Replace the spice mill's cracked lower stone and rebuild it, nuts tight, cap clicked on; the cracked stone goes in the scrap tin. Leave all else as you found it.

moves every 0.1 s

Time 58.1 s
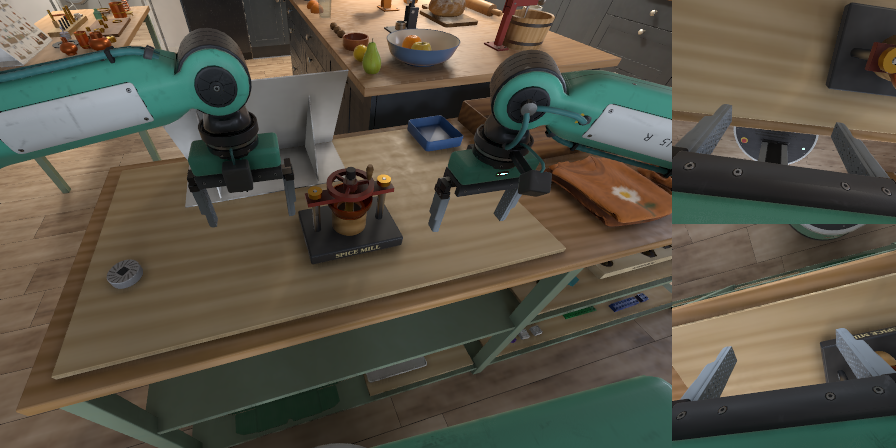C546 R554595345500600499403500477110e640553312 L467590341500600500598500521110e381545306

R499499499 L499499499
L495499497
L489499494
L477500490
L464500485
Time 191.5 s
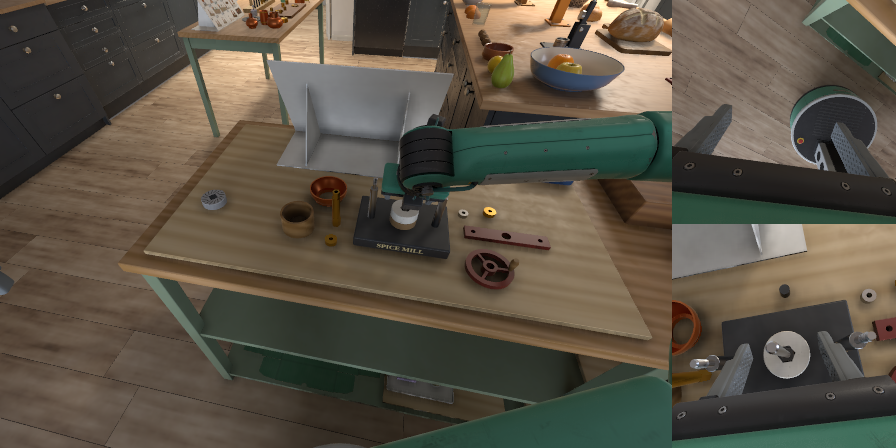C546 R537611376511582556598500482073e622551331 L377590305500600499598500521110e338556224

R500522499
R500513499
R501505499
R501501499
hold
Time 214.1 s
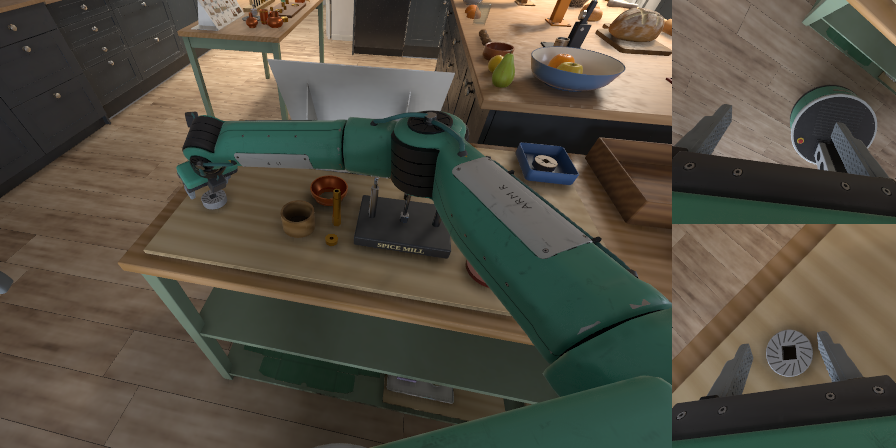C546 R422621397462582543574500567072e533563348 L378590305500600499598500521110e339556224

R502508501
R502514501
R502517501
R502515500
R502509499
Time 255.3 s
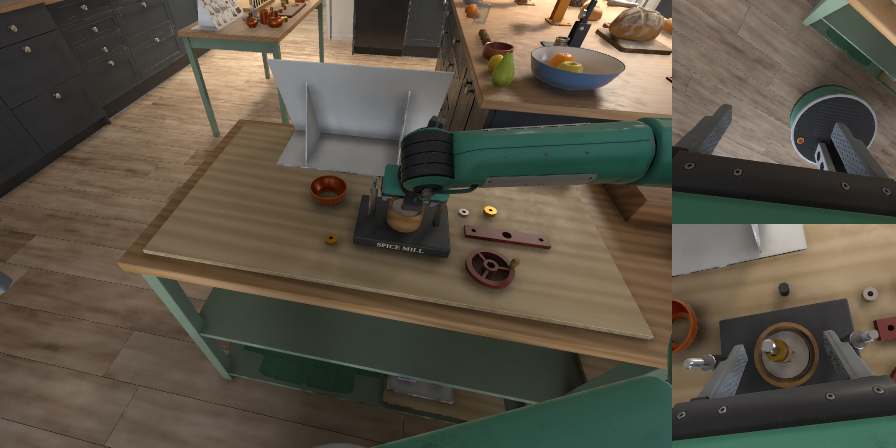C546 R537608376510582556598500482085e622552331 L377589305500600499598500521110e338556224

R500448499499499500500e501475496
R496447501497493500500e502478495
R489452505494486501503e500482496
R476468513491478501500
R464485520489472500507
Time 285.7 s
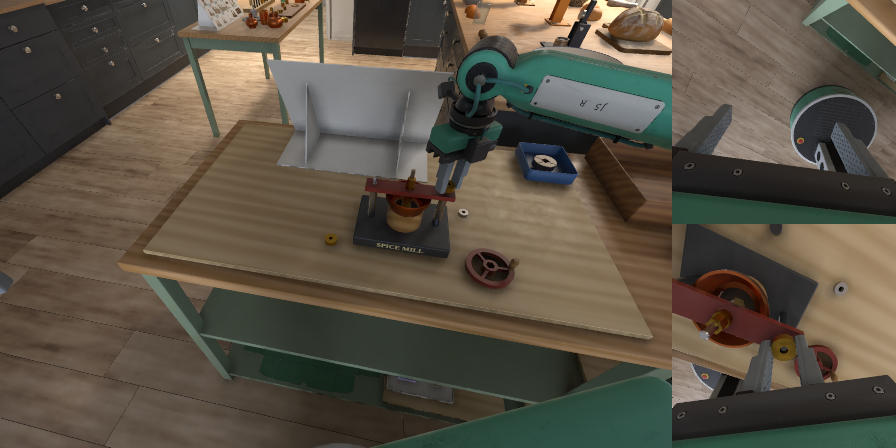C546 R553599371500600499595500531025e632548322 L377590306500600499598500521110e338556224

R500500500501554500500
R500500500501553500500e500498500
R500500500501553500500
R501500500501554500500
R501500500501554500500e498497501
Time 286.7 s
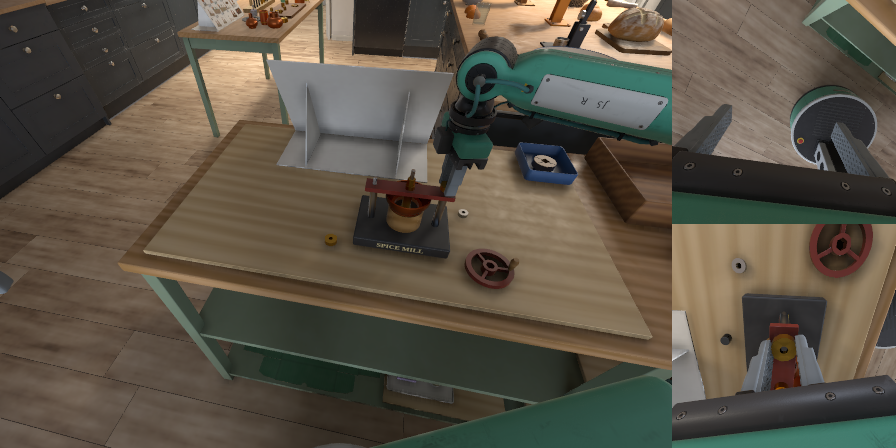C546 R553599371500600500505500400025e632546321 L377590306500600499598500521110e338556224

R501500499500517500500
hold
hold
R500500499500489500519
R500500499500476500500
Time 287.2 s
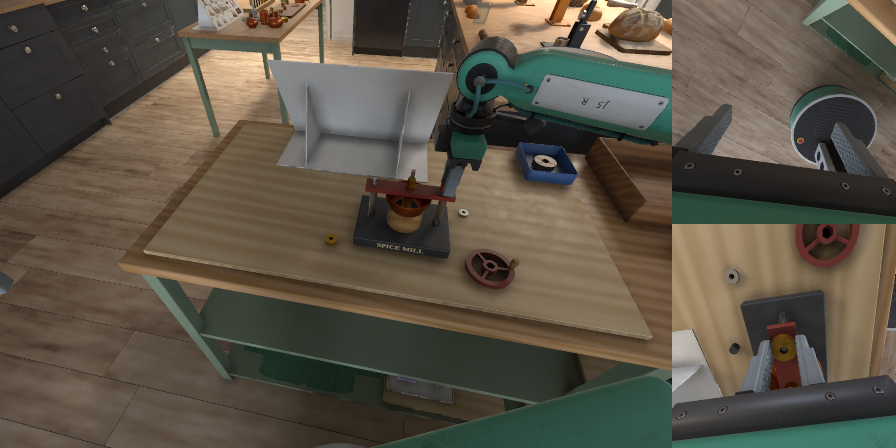C546 R553599371500600500489500401036e632546321 L377590306500600499598500521110e338556224

R501500499500462500500e499500501
R501499500500452500500
R501499499500446500500
R500499499500445500500e498501502
R500499499500445500500
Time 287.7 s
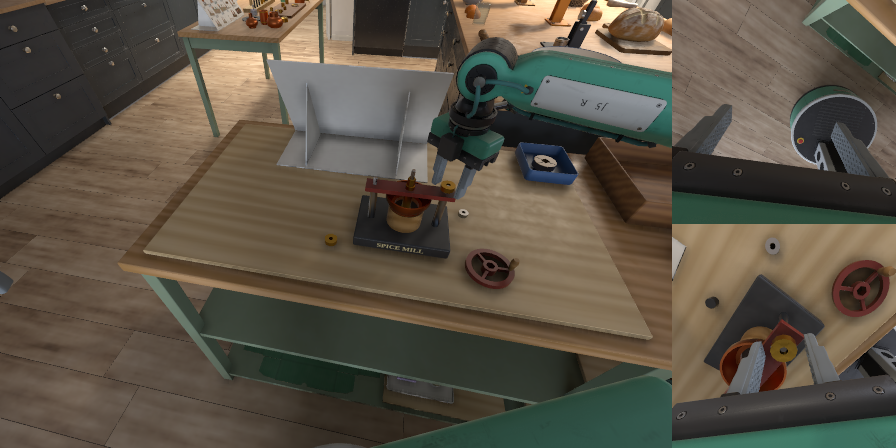C546 R553599371500600499561499420044e632547321 L377590306500600499598500521110e338556224

R500499499501446500500
R501499499500445500500
R501500499500445500500e499501501
R500499500500445500500
R500499499500445500500
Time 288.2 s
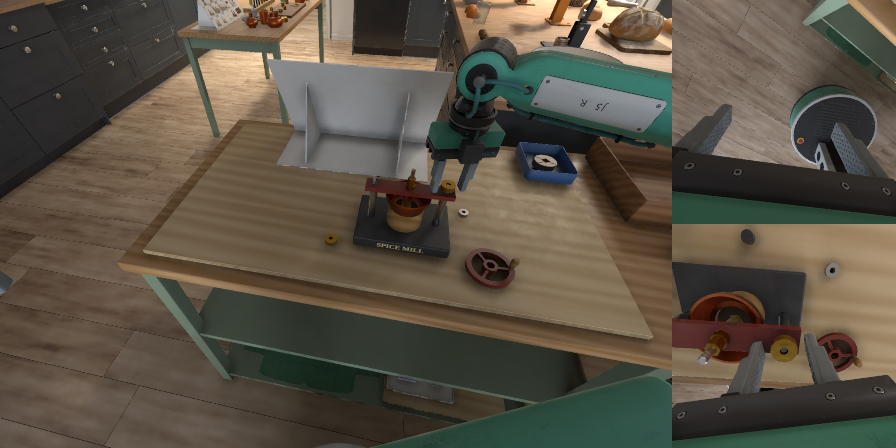C546 R553599371500600500598500518044e632548321 L377589305500600499598500521110e338556224

R501499499500445500500
R501500499500446500500e499500501
R501500499500446500500
R500499499500445500500
R500499499500445500500
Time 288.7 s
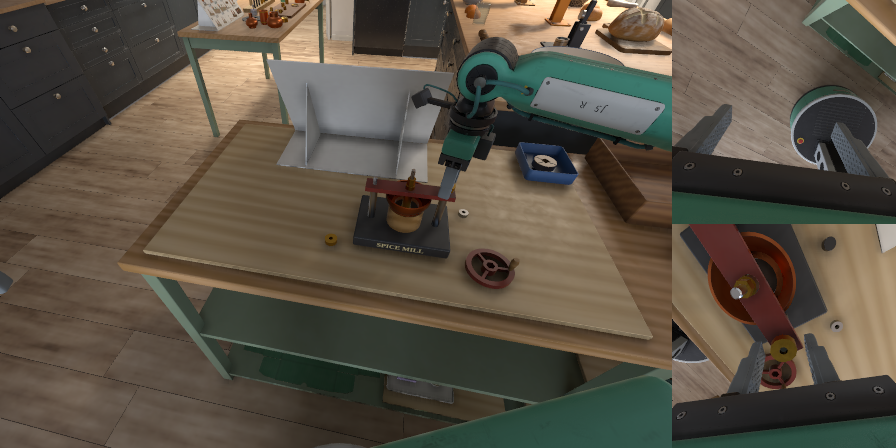C546 R553599371500600500538500592044e632549322 L377590306500600499598500521110e338556224

R500499499500445500500e499500501
R501500499500446500500
R501499499500446500500
R501499499500445500500
R500499499500445500500e498501502
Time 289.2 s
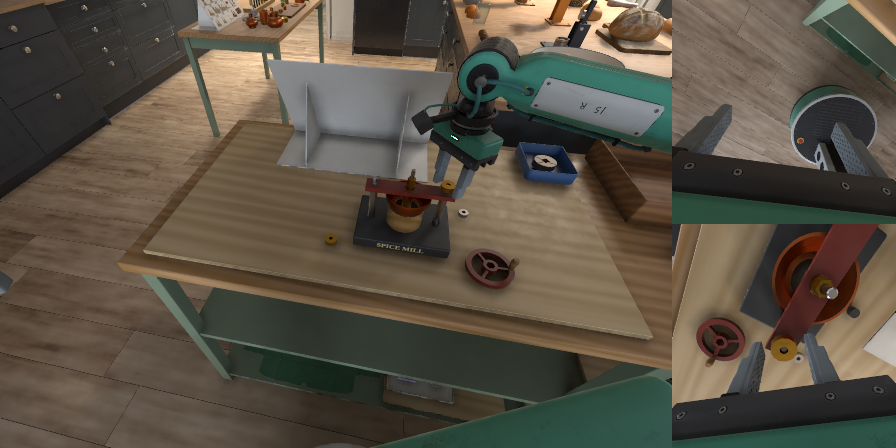C546 R553599371500600500451500587044e632550322 L377590306500600499598500521110e338556224

R500499499500445499500
R500499499500445499500
R500500499500445500500
R501500499500447500500e499501501
R501499499500457500500
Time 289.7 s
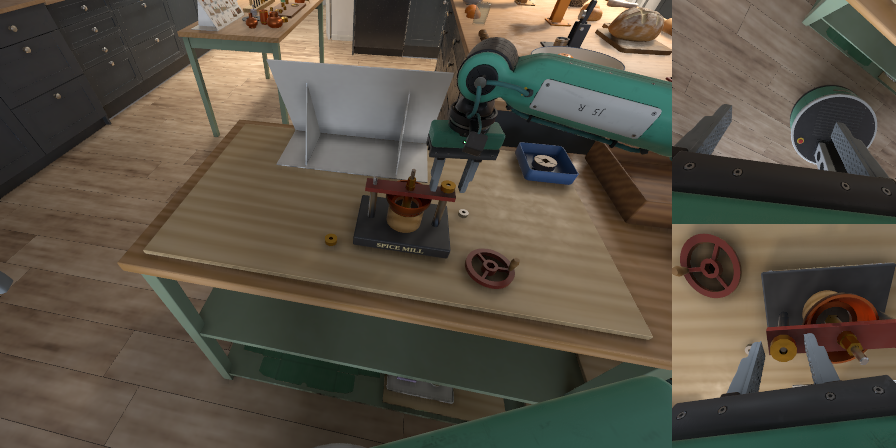C546 R553599371500600500400500497044e632551322 L377590306500600499598500521110e338556224

R501499499500470500460
R500499499500494500460
R500499500500517500471
R500499500500537500500e499497501
R501499500500550500500
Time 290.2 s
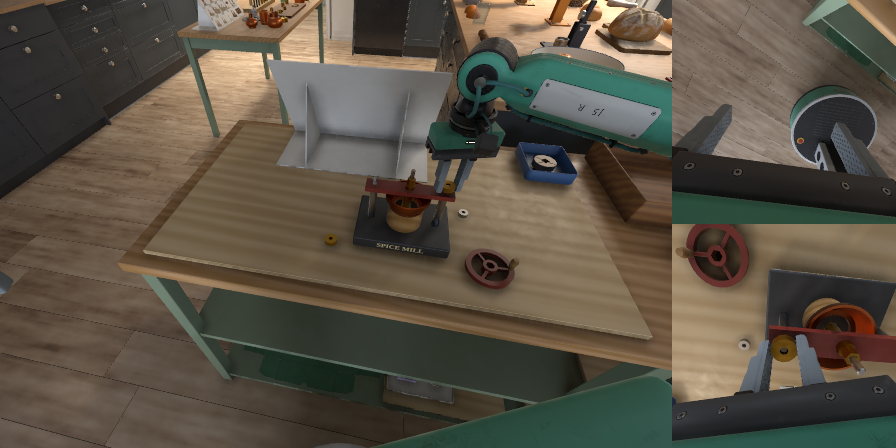C546 R553599371500600500401500490027e632551322 L377590306500600499598500521110e338556224

R501499499500555500500
R501499499500556500500e500497500
R501499499500555500500
R501499500500555500500
R501499500500556500500
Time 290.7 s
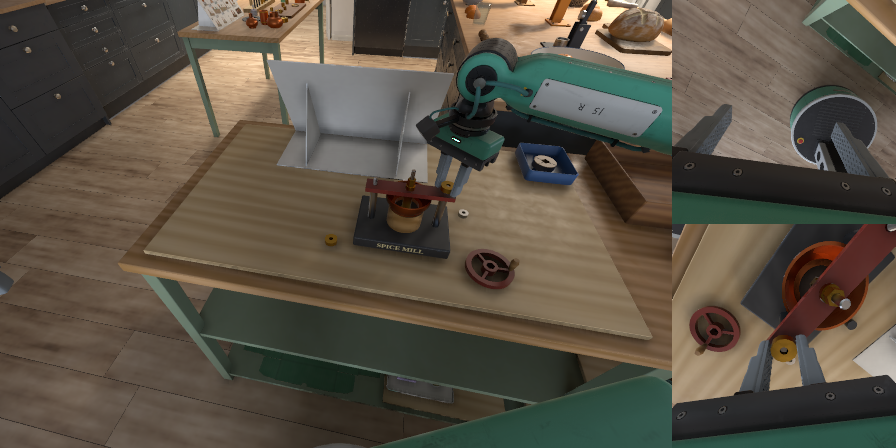C546 R553599371500600500445500584027e632551322 L377590306500600499598500521110e338556224

R501499499501556500500e498497501
R501499499501555500500
R501499499500555500500
R501499499501555500500e500497500
R501499499501555500500
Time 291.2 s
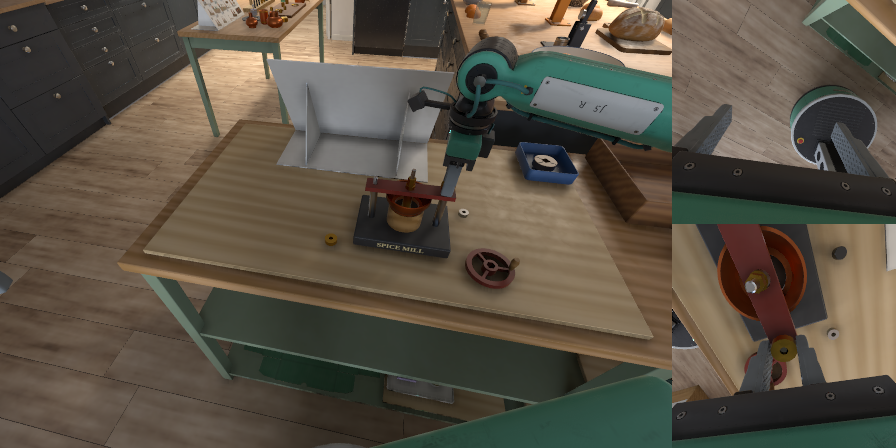C546 R553599371500600500542500591027e632549322 L377590305500600499598500521110e338556224

R501499499500555500500
R501499499500555500500e498496501
R501499499501555500500
R500499499501556500500
R500499499501555500500
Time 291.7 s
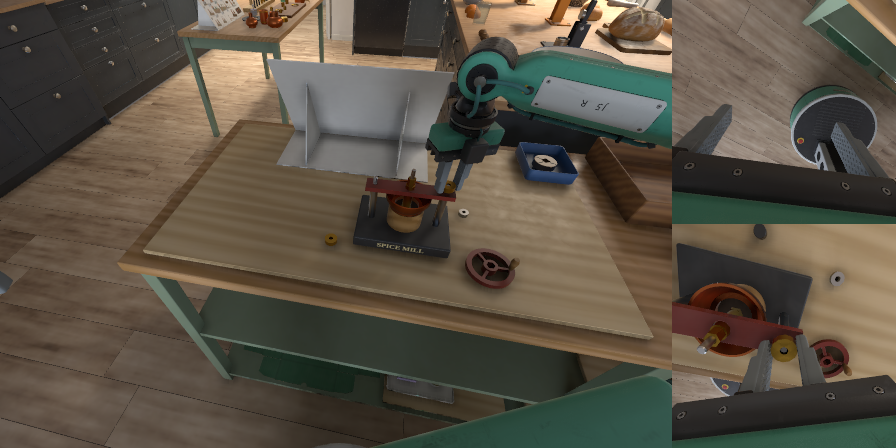C546 R553599371500600500597500523027e632548321 L377590305500600499598500521110e338556224

R500499499500555500500e499497501
R500499499500555500500
R500499499500555500500
R500499499500556500500
R500499499501556500500e498496501
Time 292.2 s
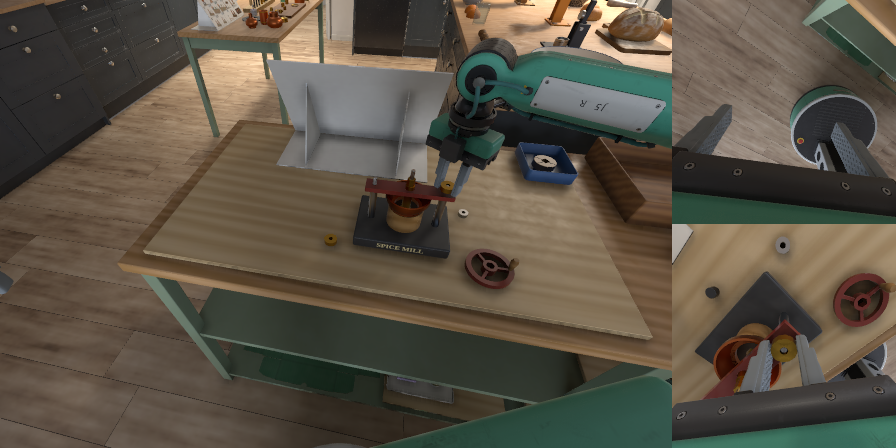C546 R553599371500600500564500423027e632547321 L377590305500600499598500521110e338556224

R500499499501555500500
R500499499500553500500
R500499499500544500500
R500499499501533500500e500498500
R500499499501518500500
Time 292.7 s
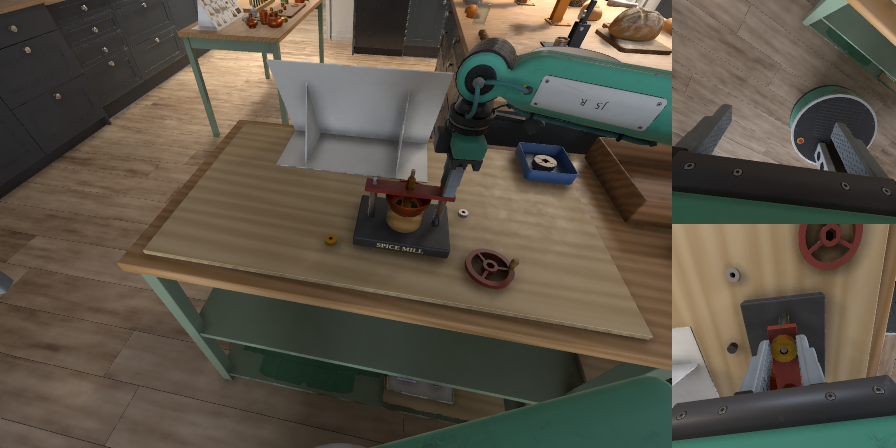C546 R553599371501600500489500401027e632546321 L377590306500600499598500521110e338556224

hold
hold
R500499499500488500517
R500499499500475500500
R500499500501461500500
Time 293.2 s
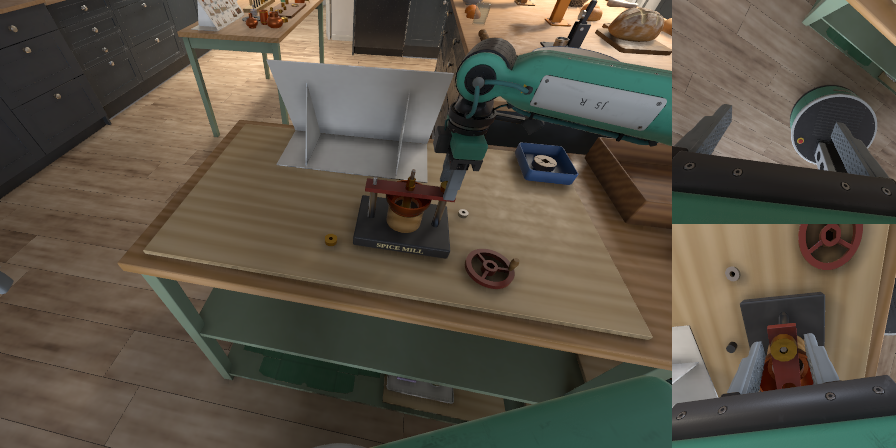C546 R553599371500600499496499400044e632546321 L377590306500600499598500521110e338556224

R501499500501451500500e500500500
R501499499500446500500
R501499499500445500500
R501500499500445500500
R501500499500445500500e499501501
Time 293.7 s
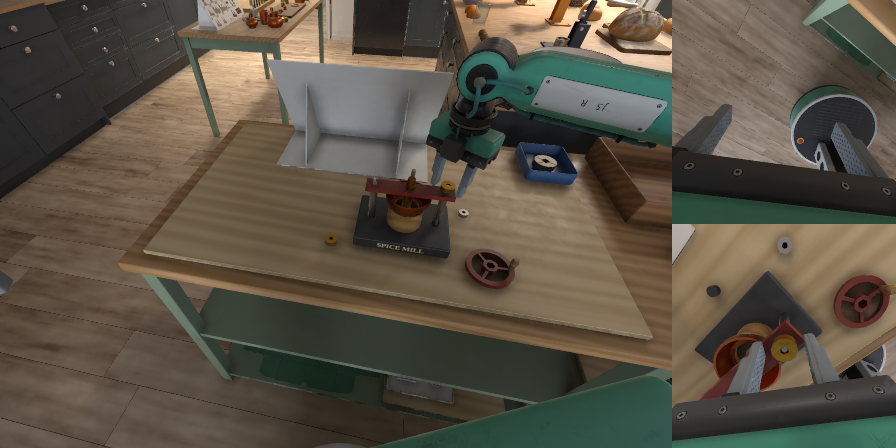C546 R553599371500600500573500431044e632548321 L377590305500600499598500521110e338556224

R500499499500445500500
R500498499500445500500
R500500499500445500500
R501500499500444500500e499500501
R501499499500445500500
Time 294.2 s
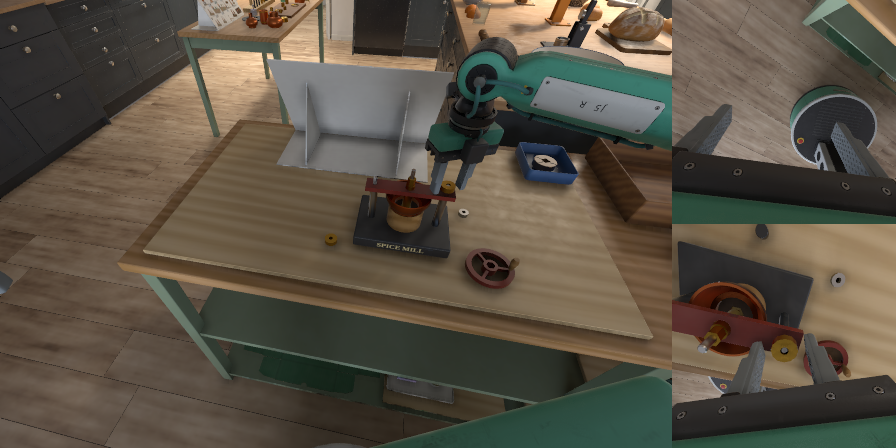C546 R553599371500600500594500535044e632548321 L377590306500600499598500521110e338556224

R500499499500445500500
R500499499500445500500
R501500499500445500500e499501501
R501499499500444500500
R500499499500445500500
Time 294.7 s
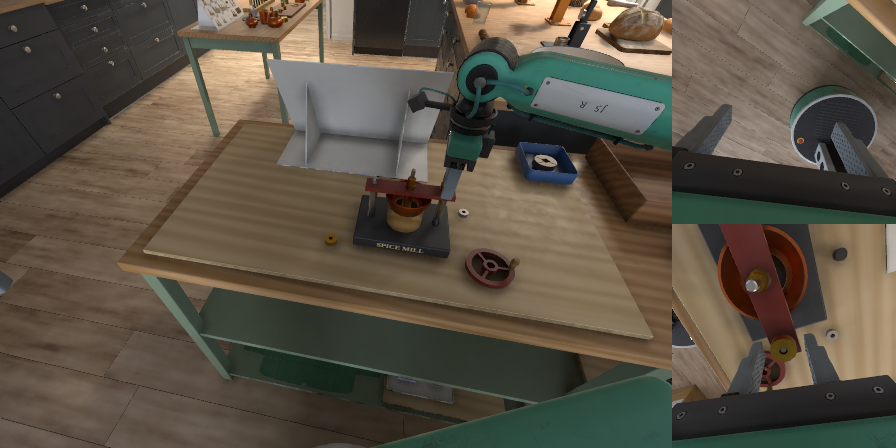C546 R553599371500600500521500598044e632549321 L377590305500600499598500521110e338556224

R500499499500445500500
R501499499500445500500e499500501
R501499499500444500500
R500499499500445500500
R500500499500445500500
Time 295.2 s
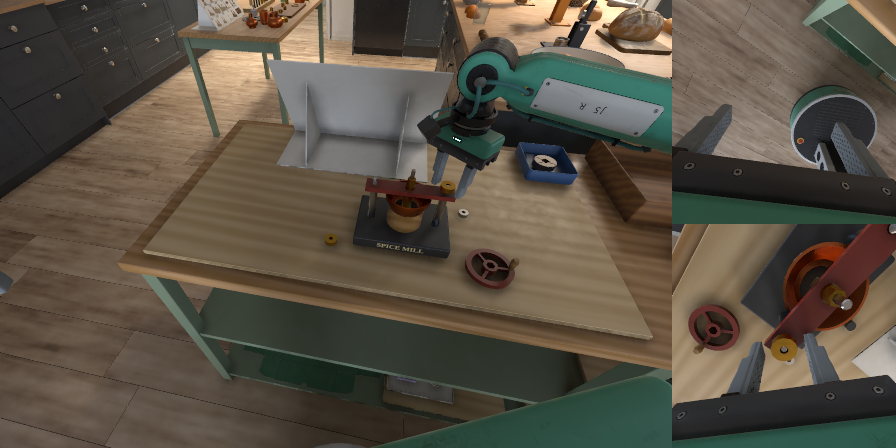C546 R553599371500600500428500570044e632551322 L377590306500600499598500521110e338556224

R500500500500445500500e498500502
R501499499500445500500
R501499499500446500500
R501499499500456500500
R500499499500470499460
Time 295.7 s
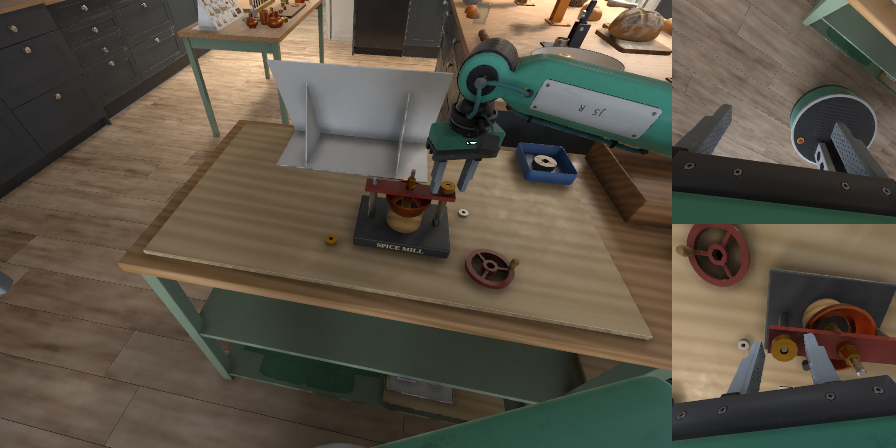C546 R553599371500600500402500482044e632552322 L377590306500600499598500521110e338556224

R500499499500494499460
R500500499500517500465
R501500499500537501500e499496500
R501500499500549500500
R501500499500554500500
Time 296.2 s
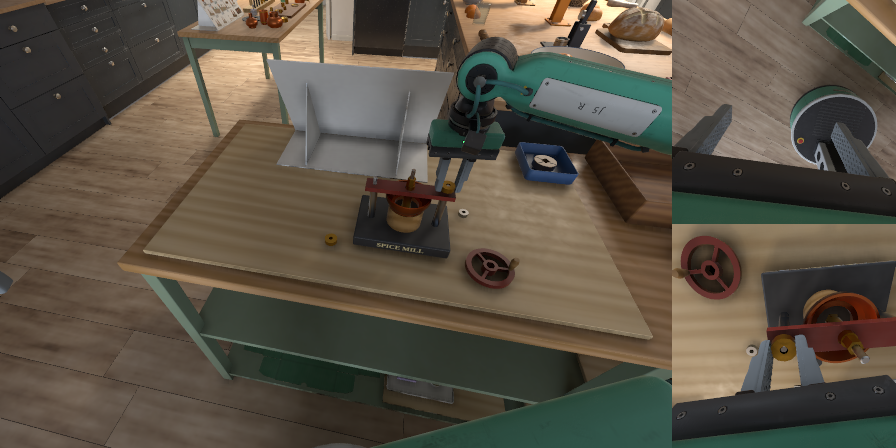C546 R553599371501600500402501518025e632551322 L377590306500600499598500521110e338556224

R500500499501555500500
R500500499501555500500e500497500
R500500499501556501500
R500500499501556501500
R500500499501555500500
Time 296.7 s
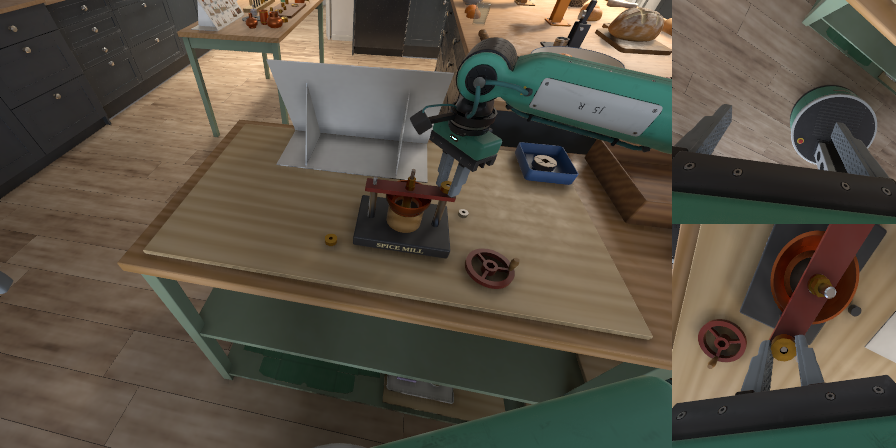C546 R553599371500600500454500589025e632550322 L377590306500600499598500521110e338556224

R500500499501555500500e500497500
R500500499501555501500
R500500499501556500500
R500500499501555500500e498496501
R500500499501555500500
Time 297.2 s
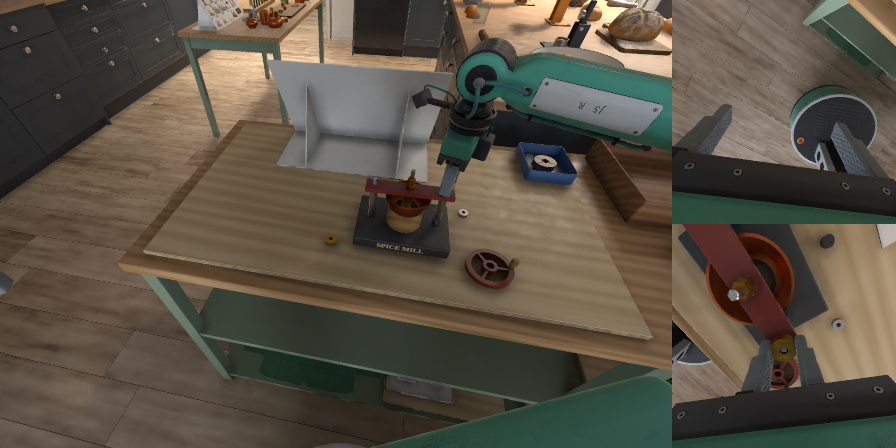C546 R553599371500600500559500581025e632549322 L377590306500600499598500521110e338556224

R500500499500556500500
R500500499500556500500
R500500500501555500500
R500500500501555500500e500497500
R500500500501555500500
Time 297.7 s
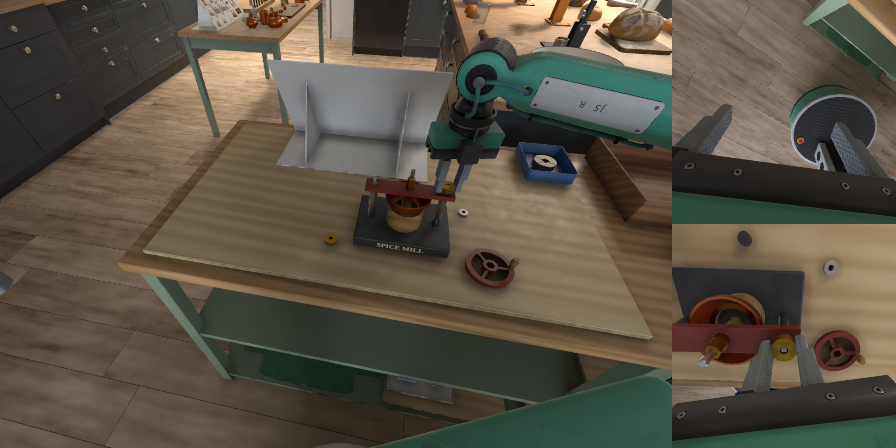C546 R553599371500600500600500493025e632548322 L377590306500600499598500521110e338556224

R500500500500555500500
R500500500500556500500e500497500
R500500499501555500500
R501500499501555500500
R501500499501555500500
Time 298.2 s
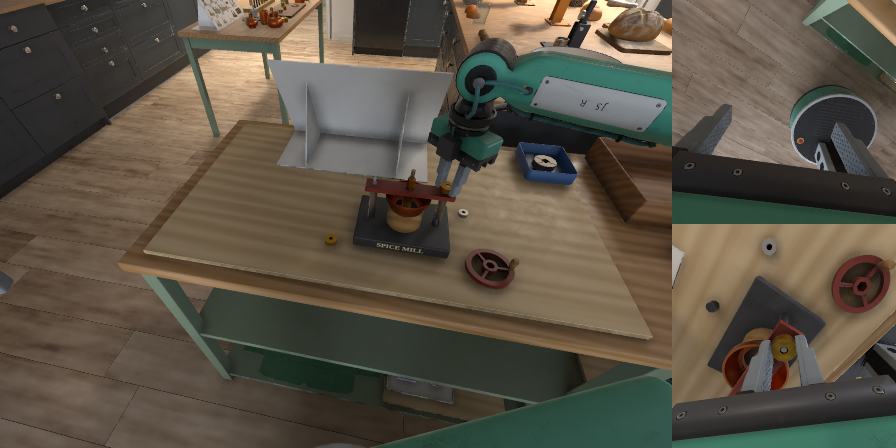C546 R553599371500600500547500412025e632547321 L377590306500600499598500521110e338556224

R500500499501554500500e498496501
R500500500501544500500
R500499500501532500500
R500499499501518500500
hold
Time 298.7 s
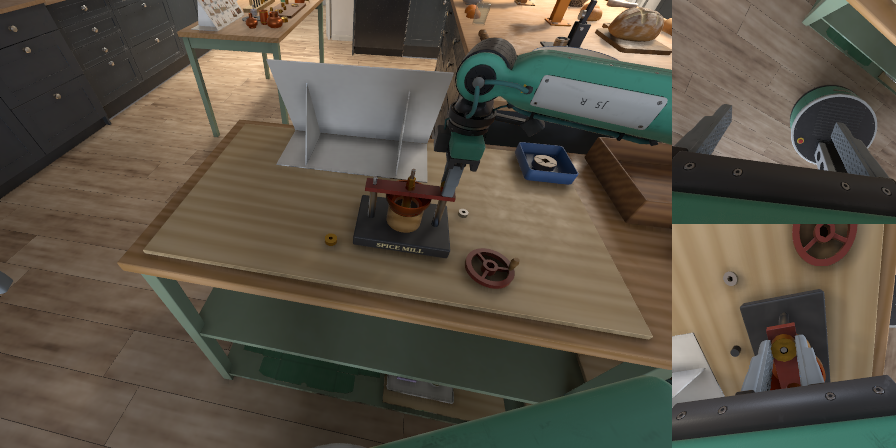C546 R553599371500600500480500402025e632546321 L377590306500600499598500521110e338556224

hold
hold
R501499499500488500519
R501499499500475500500
R500500500501462500500
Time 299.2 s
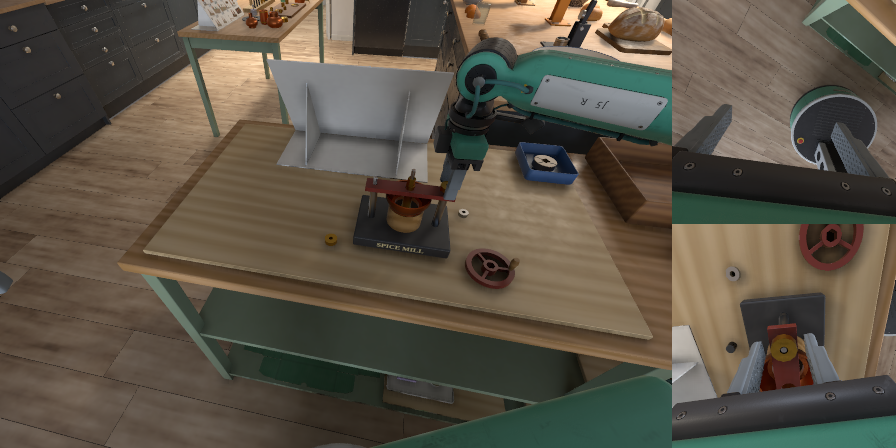C546 R553599371500600499496499400044e632546321 L377590305500600499598500521110e338556224

R500500500501451500500e499500501
R501499499500446500500
R501499499500445500500
R501500499500445500500
R500499499500445500500e498501502
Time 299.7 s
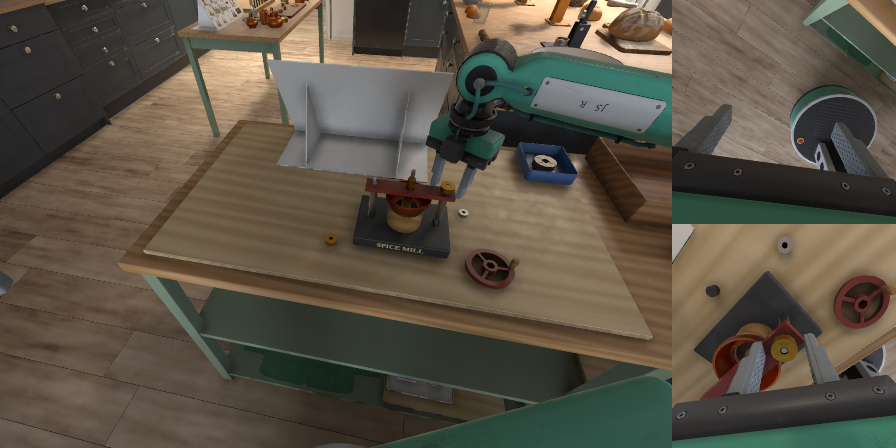C546 R553599371500600500579500439044e632548321 L377590306500600499598500521110e338556224

R500499499500445500500
R500499499500445500500
R501500499500445500500e499501501
R501499499500445500500
R501499499500445500500
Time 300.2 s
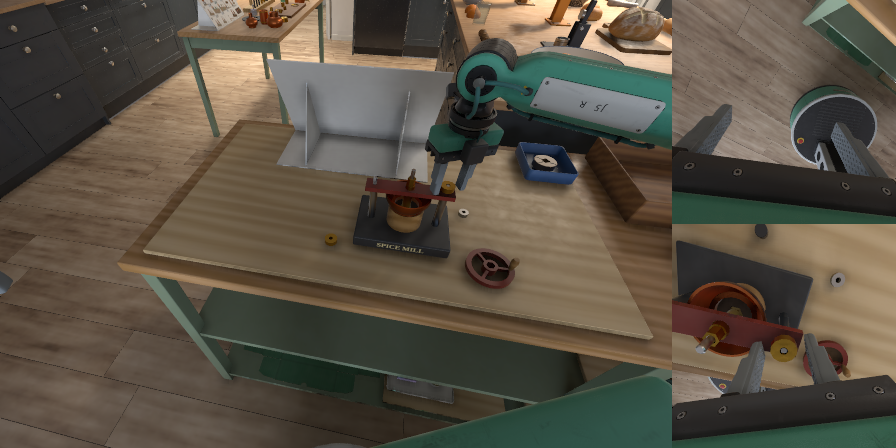C546 R553599371500600500597500525044e632548321 L377590305500600499598500521110e338556224

R500499499500445500500
R500499499500445500500e498501502
R500499499500444500500
R501499499500444500500
R501500499500445500500
